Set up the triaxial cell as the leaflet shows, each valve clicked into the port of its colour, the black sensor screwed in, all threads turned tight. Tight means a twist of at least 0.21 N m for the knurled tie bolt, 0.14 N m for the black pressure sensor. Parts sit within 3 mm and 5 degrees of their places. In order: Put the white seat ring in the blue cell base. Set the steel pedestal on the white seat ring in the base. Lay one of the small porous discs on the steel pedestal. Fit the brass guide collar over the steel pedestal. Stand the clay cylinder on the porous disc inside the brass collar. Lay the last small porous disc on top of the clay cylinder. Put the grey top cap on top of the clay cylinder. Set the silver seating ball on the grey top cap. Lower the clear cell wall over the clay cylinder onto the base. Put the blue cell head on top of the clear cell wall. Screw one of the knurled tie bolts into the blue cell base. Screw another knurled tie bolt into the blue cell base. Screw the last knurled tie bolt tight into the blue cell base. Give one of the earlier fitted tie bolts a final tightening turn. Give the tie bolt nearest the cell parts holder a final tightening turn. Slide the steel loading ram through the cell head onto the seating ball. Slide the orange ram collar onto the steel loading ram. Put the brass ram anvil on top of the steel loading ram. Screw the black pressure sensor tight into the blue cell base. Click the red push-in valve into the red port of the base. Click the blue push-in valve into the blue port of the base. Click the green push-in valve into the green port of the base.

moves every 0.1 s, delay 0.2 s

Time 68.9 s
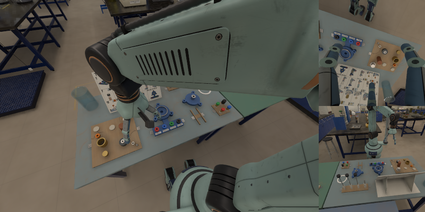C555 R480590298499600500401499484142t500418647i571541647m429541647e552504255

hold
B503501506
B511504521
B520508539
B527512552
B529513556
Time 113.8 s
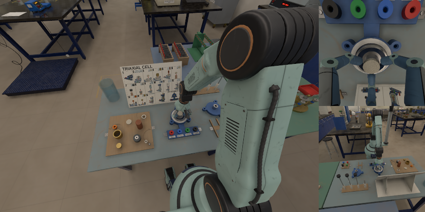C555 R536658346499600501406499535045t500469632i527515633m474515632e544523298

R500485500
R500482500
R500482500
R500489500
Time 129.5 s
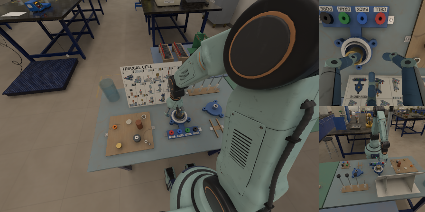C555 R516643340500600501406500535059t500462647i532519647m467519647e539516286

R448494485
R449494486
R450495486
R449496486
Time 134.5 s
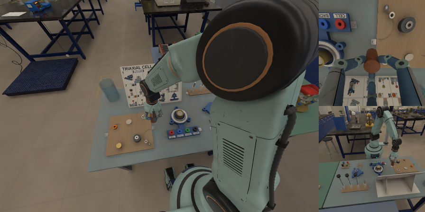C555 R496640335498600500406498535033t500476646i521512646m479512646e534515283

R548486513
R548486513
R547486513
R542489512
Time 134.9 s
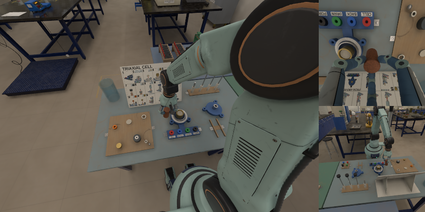C555 R517634341498600500406498535033t500476646i521512646m479512646e543512280

R535493510
R524499507
R512505504
R504508502
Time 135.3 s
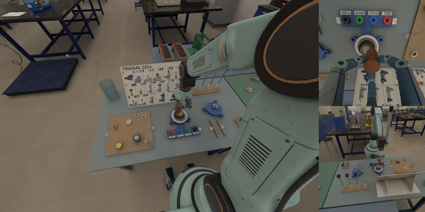C555 R534630345498600500406498535033t500476646i521512646m479512646e547511280

R501507500
R500504500
hold
hold
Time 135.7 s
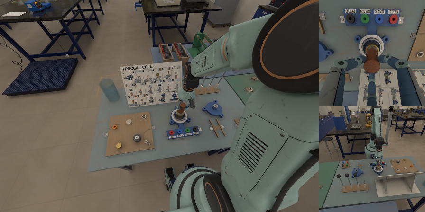C555 R536633346499600500406499535033t500476646i521512646m479512646e547512282

hold
R499501500
R499502499499500500500
R500503499498500500500
R500504500
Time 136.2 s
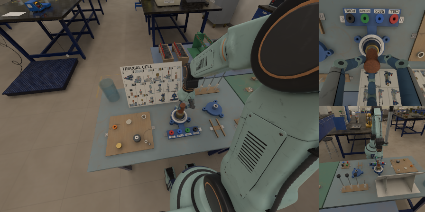C555 R536633346499600500406499535033t500476646i521512646m479512646e547513282

R499504500499500499500
R499503500t500509496i487493494m510495496
R500503500
R500504500
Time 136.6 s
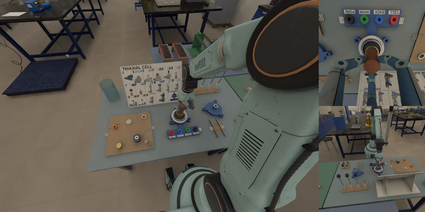C555 R536635346500600498406500535033t500476646i521512646m479512646e546514284

R500504500
R500504500
R500504500
R500504500
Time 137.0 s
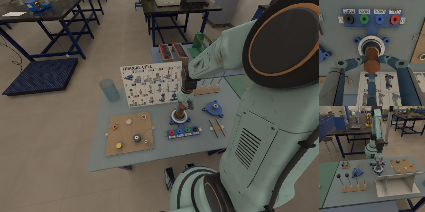C555 R536637346500600498406500535033t500476646i521513646m478513646e546514285

hold
R500501500
R500501500
hold
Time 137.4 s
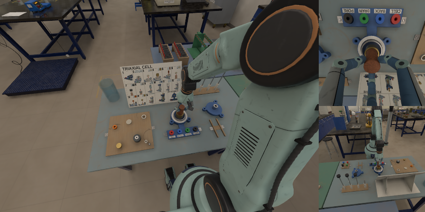C555 R536638346500600498406500535033t500476646i520513646m478512646e546515286

R500501500t500508497i489493495m510496497
Rt500504499i495497498m504498499
Rt500499500i501500500m499500500
Rt500497500i502501500m498501500
Rt500496500i503502500m496502500
Ri503502500
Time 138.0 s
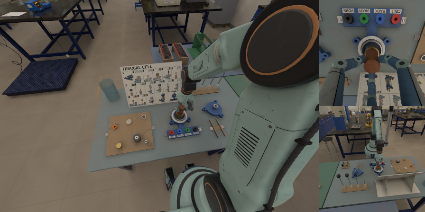C555 R536638346500600498406500535036t500474646i522513646m477513646e546515286

Rt500498500i503502500m498501500
Rt500498500m499501500
Rt500498500i502501500
Ri501500500
hold
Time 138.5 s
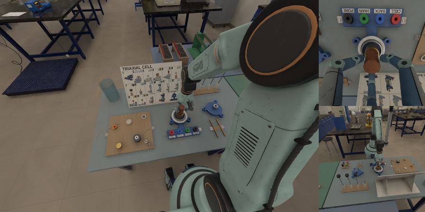C555 R536638346500600498406500535045t500470646i526516646m474515646e546515286

R500494500t500499500m499500500
R500486500
R500483500
R500483500
R500488500
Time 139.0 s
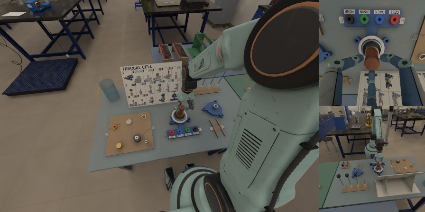C555 R536634346500600498406500535046t500469646i526515646m473515646e547513283

R500495500
R500499500
hold
hold
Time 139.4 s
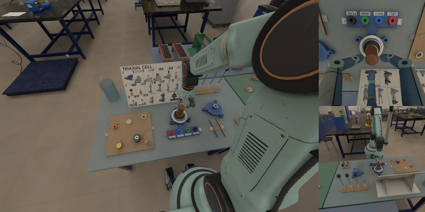C555 R536630346500600498406500535046t500469646i526515646m473515646e547512281

Rt500496502i504502502m496502502
Rt500482504i516509504m484509504
Rt500464503i531518503m469518503
Rt500458499i537521499m463522499
Ri529517496m472517496
Rt500484496m485509496
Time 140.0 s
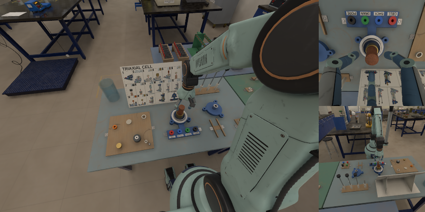C555 R536630346500600498406500535098t500441651i549528651m451528651e547512281

Rt500493498
Rt500497499i502501499
hold
Rt500503500i498499500m501499500
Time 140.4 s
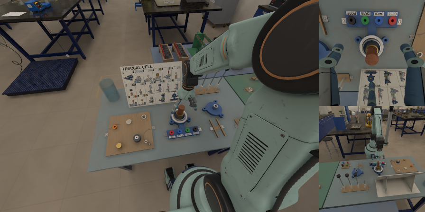C555 R536631346500600498406500535142t500418647i570541647m430540647e547512281

R498494500t500513500i490494500m510494500
R494487499i490494500
R482488498t500510499i491495499m509495499
R467495496t500506499i491495499m508495499
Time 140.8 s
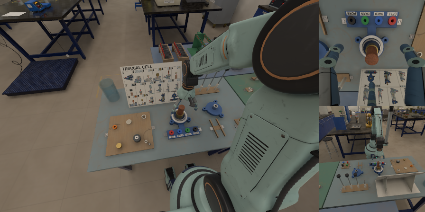C555 R535629346500600498406500535132t500426647i564537647m436537648e547511279

R457505496t500505500i491494500m509495500
R452515495500501501500t500505500i490494500m510494500
R451521494t500506500i489494500m510494500
R452523494501500501500t500508500i490494500m510494500
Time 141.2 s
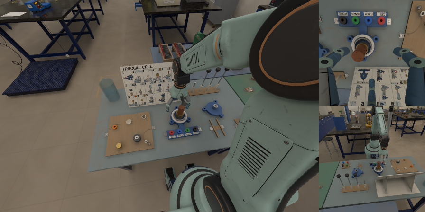C555 R520628344500600498406501535109t500435647i553530647m447530647e542513281

R451523495t500509500i490494499m510494500
R451523495t500509500i490494494m510494495
R451523494t500508500i490494491m510494491
R451523495t500508500i489494488m511494487
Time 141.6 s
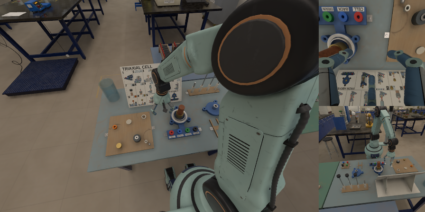C555 R498638342499600499406500535083t500445647i540523646m459523647e531518288

R451523495t500512495i496498494m504498494
R452523495501500501500t500512492i497498495m504498495
R452524494t500511489
R452524494t500508493i498499498
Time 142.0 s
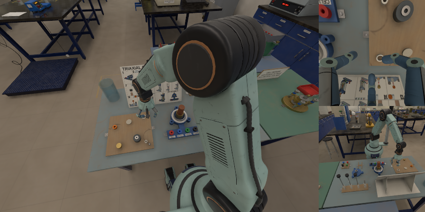C555 R476648339499600499406500535057t500458644i529517635m470517635e518527293

R453524495t500504500i495497497m505497497
R456523496t500497503i499500500m500500499
R465520496t500500498i501501500
R478515497t500501497i500500501m500500501
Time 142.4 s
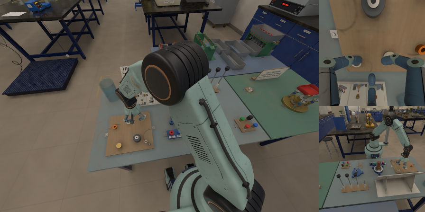C555 R456659336499600499406499535045t500467637i525514631m474515632e504538296

R490508499501500501500t500500499i501501501m499501501
R496503500t500501498
hold
Rt500502497i501500500
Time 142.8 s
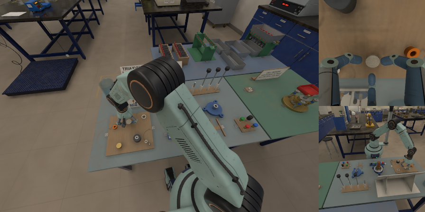C555 R447664335499600500406499535047t500467636i526515633m473515633e499543297

Rt500501499
R501502501
R500504501500500499500
R500505500
R500505500
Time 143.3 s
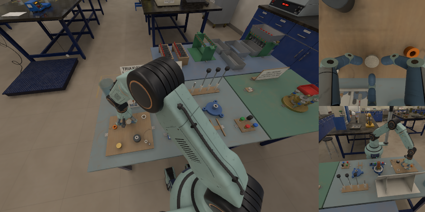C555 R447665336499600500406499535047t500469633i527516633m473516633e499544297

R500504500
R500504500
R500505500
R500505500
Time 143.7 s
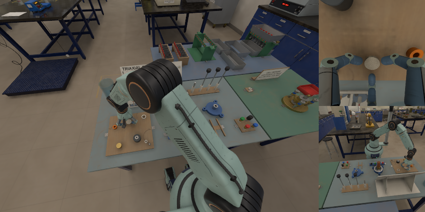C555 R447667336499600500406499535047t500469633i527516633m473516633e498545298

R500505500
R500505500
R500505500
R500500500
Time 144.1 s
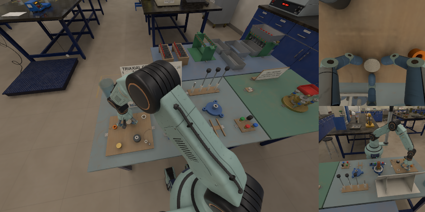C555 R447669335499600500406499535047t500469633i527516633m473516633e497546298

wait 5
Ri499500500m501499500
Rt500504500i496498500m504497500
hold
Ri496498500m504498500
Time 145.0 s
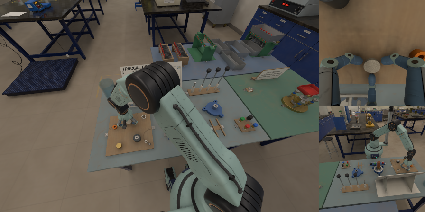C555 R447670336499600500406499535045t500470633i526515633m474515633e497546298

Rt500506500i496498500m504498500
Ri496498500m504498500
Ri498499500m504498500
Rt500500498i497498498m503498498
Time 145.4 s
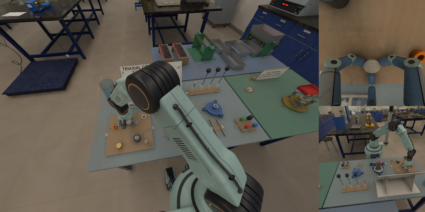C555 R447669336499600500406499535035t500476633i522513633m478513633e497546298

R500501500t500502497i495497496m505497496
Rt500504497i492495495m507496495
Ri493496496
R500501500i493497497m506497497
hold
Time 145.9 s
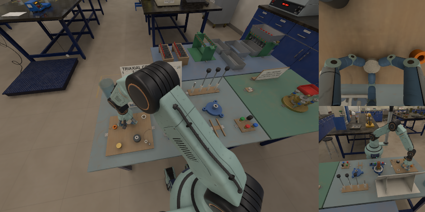C555 R447670335499600500406499535033t500475632i521512632m479512632e497546298

R500501500
hold
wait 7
R502495500
R506488501
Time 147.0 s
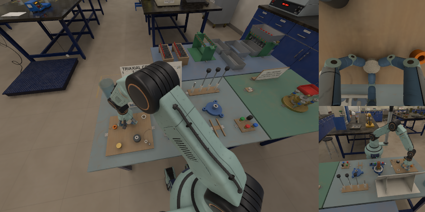C555 R447670336499600500406499535033t500475632i521512632m479512632e497547298

R517482502
R530479503
R539477505
R543476505
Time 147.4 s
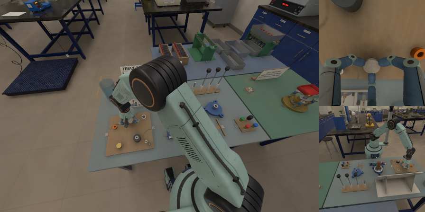C555 R454663336499600500406499535033t500475632i521512632m479512632e504539297

R545477505
R546478505
R547478506
R546478506
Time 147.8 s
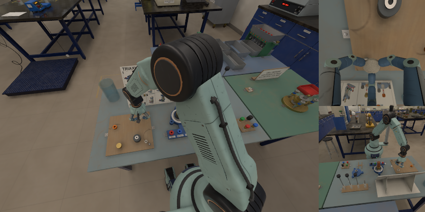C555 R474653339499600501406498535033t500475632i521512632m479512632e517528294

R546478505
R545477505
R546477506500500500500
R546478506
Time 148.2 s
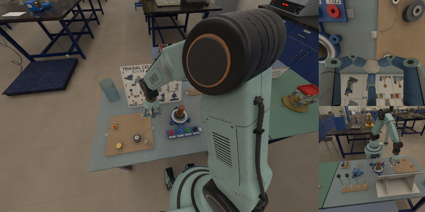C555 R494643341499600501406499535033t500475632i521512632m479512632e530520289

R546478505
R546478505
R546480505
R546482506
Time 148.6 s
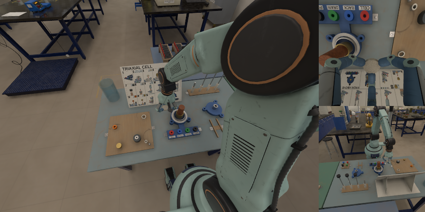C555 R515633344498600501406498535033t500475632i521512632m479512632e541513282

R543488505
R536497505
R522508503
R510514501i494496497m506496497
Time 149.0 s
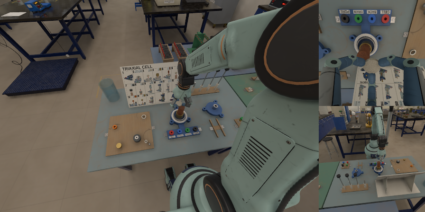C555 R533628346498600501406498535033t500475632i521512632m479512632e547511279

R503513501
R500508500
R500504500
hold
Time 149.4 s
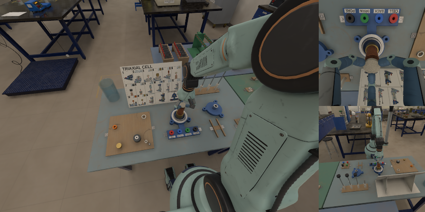C555 R536633346499600501406499535033t500475632i521512632m479512632e547512282

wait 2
R500501500
R500503499
R500504499
R499504500
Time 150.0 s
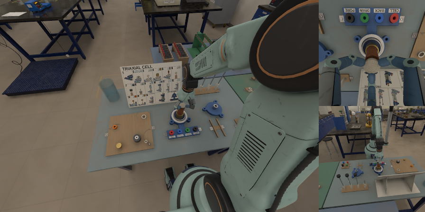C555 R536634346499600501406499535033t500475632i521512632m479512632e547513282

R499504500
R500504500
R500504500
R500504500
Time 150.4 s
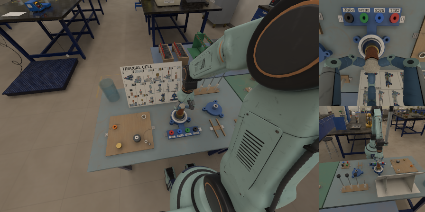C555 R536636346499600501406499535033t500475632i521512632m479512632e546513284

R500503500
R500500500
hold
hold
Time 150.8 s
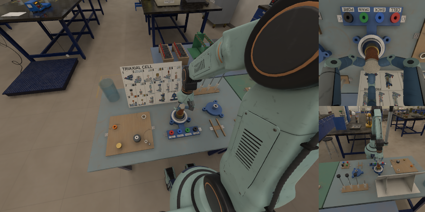C555 R536637346499600501406499535033t500475632i521512631m479512631e546514284

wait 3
Rt500503499i495497498m505497498
Rt500501499i498499499m502499499
Rt500499500i501500500m499500500
Rt500497500i502501500m498501500
Rt500496500i504502500m496502500
Rt500492504i509506506m490506506
Rt500492505m492505506
Rt500495504
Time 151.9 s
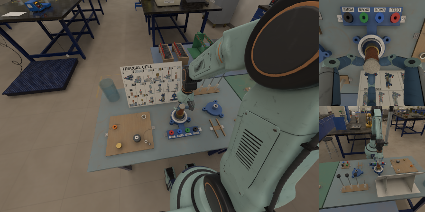C555 R536637346499600501406499535041t500471632i525514632m476513632e546514284

hold
hold
hold
hold
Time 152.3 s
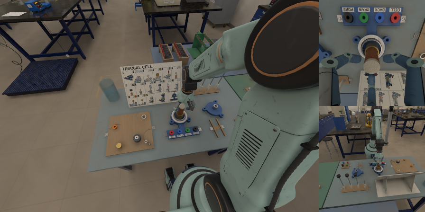C555 R536637346499600501406499535056t500465637i531518638m469518638e546514284

R500499500t500499501
R500492500
R500483500
R498479498
R494481496500501500500
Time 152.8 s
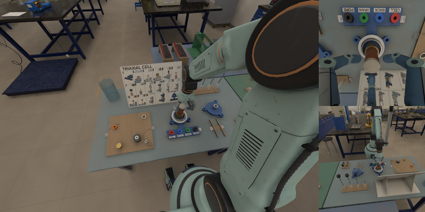C555 R536634346499600501406499535056t500464638i531518638m469518638e547512281

R482490490500504500500
R469502483499507500500
R460512477499508500500
R457518476500509500500
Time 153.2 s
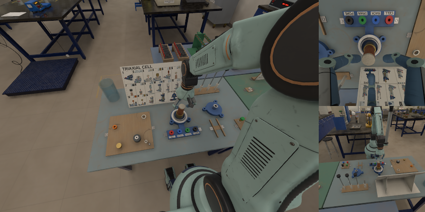C555 R530628343499600501408499539056t500464638i531518638m469518638e545510277

R456520475500510501500
R456521474500510501500
R456522474500509501500
R455522475499509501500
